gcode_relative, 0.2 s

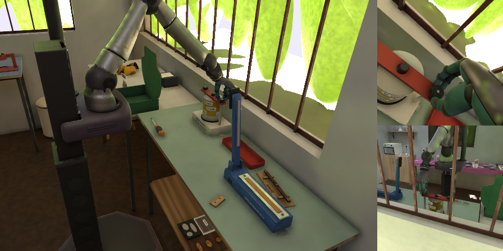R 633 35 200, -1 1 -100, 99 11 -1, 21, tips 14 29 124, 24 65 125, 6 65 125, -10 41 57, -21 41 52. Base. Camera -116 -1079 803, 40 77 -50, 90 -44 3

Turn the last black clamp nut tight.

G91 G1 X0.2 Y0.1 Z-0.6 A0.2 B0.0 C-14.5 S6.1
M100 (middle) 0.1 -1.0 -0.4
M100 (ring) -0.4 0.8 -1.2
M100 (little) -0.3 1.0 -0.7
